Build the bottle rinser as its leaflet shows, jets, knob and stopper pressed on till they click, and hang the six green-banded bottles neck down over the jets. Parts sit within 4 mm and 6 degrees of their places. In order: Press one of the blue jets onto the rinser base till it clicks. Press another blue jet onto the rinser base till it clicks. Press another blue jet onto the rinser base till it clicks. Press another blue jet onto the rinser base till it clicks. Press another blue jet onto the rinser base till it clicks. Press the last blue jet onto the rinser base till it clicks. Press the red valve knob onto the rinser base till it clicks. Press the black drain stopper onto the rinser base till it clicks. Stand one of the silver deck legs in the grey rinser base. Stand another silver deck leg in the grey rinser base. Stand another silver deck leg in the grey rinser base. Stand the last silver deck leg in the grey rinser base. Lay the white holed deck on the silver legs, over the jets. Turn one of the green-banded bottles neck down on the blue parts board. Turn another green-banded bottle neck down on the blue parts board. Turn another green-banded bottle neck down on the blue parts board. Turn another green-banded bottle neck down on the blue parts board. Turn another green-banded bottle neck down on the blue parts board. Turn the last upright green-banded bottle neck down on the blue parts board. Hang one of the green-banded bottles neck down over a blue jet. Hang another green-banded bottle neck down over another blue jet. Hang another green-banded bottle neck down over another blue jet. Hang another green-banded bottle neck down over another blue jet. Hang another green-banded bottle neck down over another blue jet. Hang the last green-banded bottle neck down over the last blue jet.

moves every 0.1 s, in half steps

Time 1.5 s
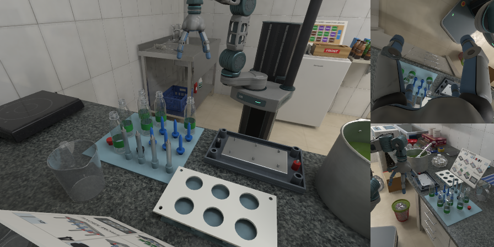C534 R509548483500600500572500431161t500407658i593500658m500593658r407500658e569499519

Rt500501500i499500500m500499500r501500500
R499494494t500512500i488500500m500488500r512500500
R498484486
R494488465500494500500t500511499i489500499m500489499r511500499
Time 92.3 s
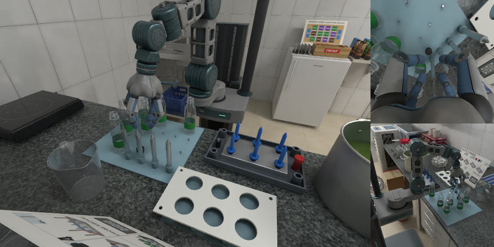C534 R462584382483598488454482413050t500465657i535500657m500534657r466500658e516499446

R472574503
R494574503
R502570500
R504556500
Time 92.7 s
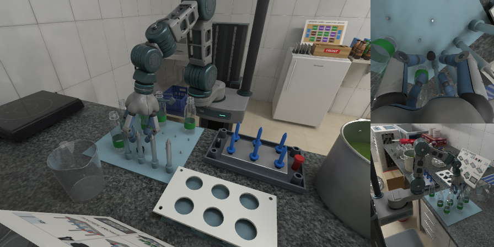C534 R460599383483598488453481414050t500465657i535500657m500534657r466500658e511500441

R504536500
R502518500
R502510500
hold
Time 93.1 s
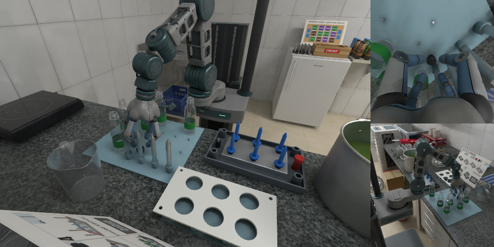C534 R460603383483598488453481414050t500465657i535500657m500534657r466500658e509500438

hold
R500500498
hold
R500500500
R500502502
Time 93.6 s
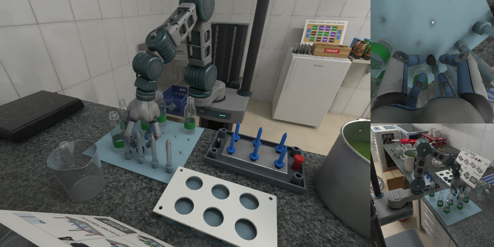C534 R460603382482598488453481414050t500465657i535500657m500534657r466500658e509500438

R498512500
R496526500
R498536500
R500538500
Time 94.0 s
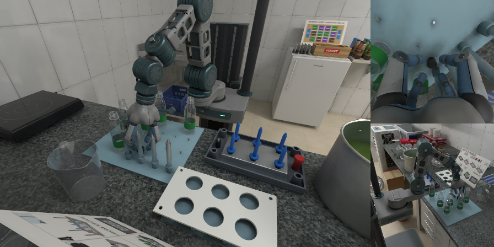C534 R459608383483598488453481414050t500465657i535500657m500534657r466500658e507501436

R500532500
R500522500t500508500i492500500m500492500r509500500
Rt500511500i489500500m500488500r512500500
Rt500511500i489500500m500488500r513500500
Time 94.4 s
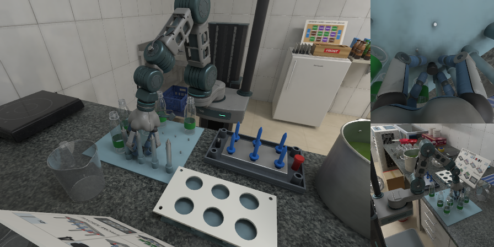C534 R459613383483598488453481414039t500472657i530500657m500529658r472500658e505502433

Rt500512500i488500500m500488500r513500500
Rt500507500i489500500m500495500r506500500
Rt500501499i498500499m500497498r503500498
R500502500t500510494i485500491m500482490r518500490
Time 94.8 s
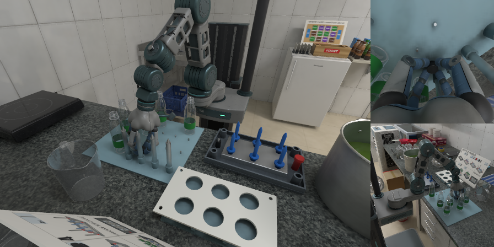C534 R460612383482598487453480414027t500478659i522500659m500523659r478500659e505502434

Rt500519488i472500482m500469481r531500480
R500496500t500517491i475500485m500473485r527500484
R500480500r526500485
R500462500
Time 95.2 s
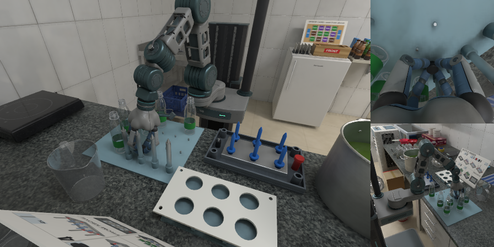C534 R460611383482598488453481414024t500479656i522500657m500521657r480500657e506502434

R500446500
R500438500i475500486r527500485
R500434500t500519490i472500483m500470482r530500482
R500430500502498500500t500521488i468500480m500467479r533500478
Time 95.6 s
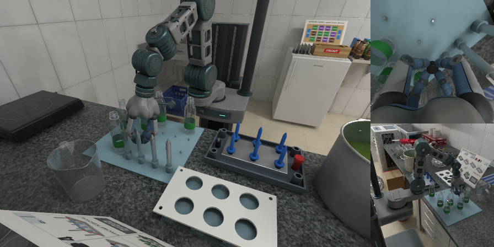C534 R460599383482598487453480414023t500479656i522500657m500521657r480500657e510500440

R502418500502488500500t500522487i466500478m500465477r535500476
R516414500504476500500
R551424502504458500500
R585446502506442501500r535500477
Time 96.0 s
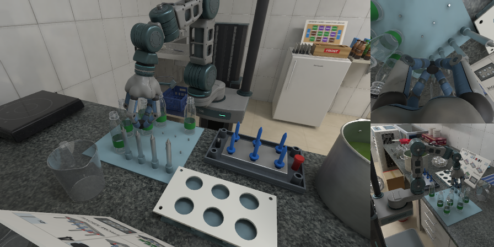C534 R464582383485598486469482407023t500479656i521500657m500521657r480500657e516499448

R601472502506432501500e545502541
R603492501506428501500
R599504504506428501500
R600510508506428501500
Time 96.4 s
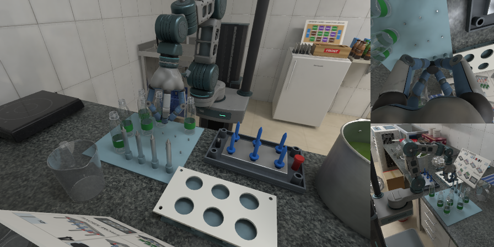C534 R485579383490598484518486403023t500479656i521500657m500521657r480500657e524500457

R600518512504432500500
R605528519504440498500
R616540526503454494500
R621546531503464492500
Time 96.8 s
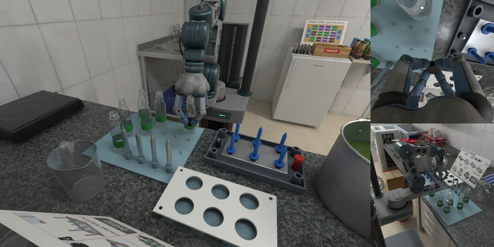C534 R508584387498599484557488419023t500479656i521500657m500521657r480500657e528502465

R615546532501468492500
R596540526501472494500e493508521
R558528515501482496500e448498504
R527520507502492498500e418490492
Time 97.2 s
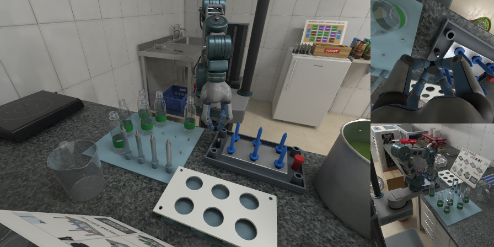C534 R528592392504599485571486431023t500479656i521500657m500521657r480500657e525504470

R513518506500496498500e432490488
R513516504500496498500t500521488i467500478m500466478r534500477e460494489
R517516504500496498500t500516493i474500485m500473485r527500485e474494487
R512516503500496498500t500515493i475500486m500475486r526500486e476494485
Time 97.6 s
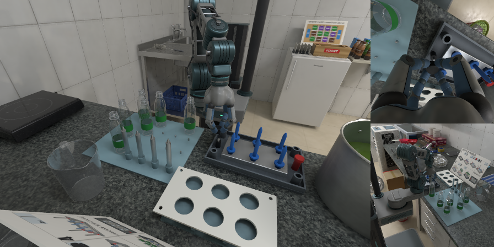C534 R531596393505599485573486434023t500479656i521500657m500521657r480500657e514502467

R506520501e477492481
R502522500r526500485e481492478
R500516500e486494484
R500508502e491496491
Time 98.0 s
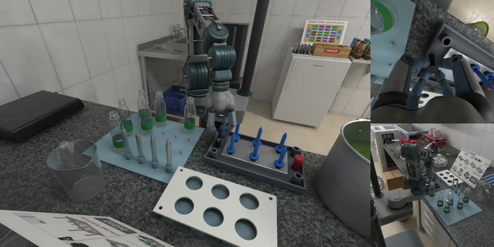C534 R532600393506599485574486434024t500479657i521500657m500521657r480500657e510501463

Re496498497
hold
hold
R500500498
R501502494
